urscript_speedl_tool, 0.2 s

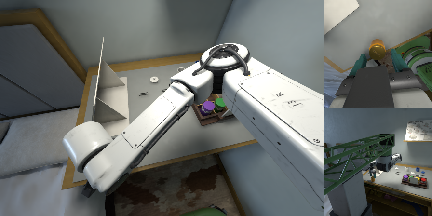R -150 456 56, 0 100 0, 99 0 -11, 72. Base. Head -12 58. Camera 543, 0 85 53, 100 0 0

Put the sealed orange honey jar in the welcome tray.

speedl(in_tool([0.001, -0.008, 0.093, 0.00, 0.00, 0.00]), a=5)
rq_move(146)
set_base([0.000, 0.000, 0.00])
set_head([0.00, 0.00])
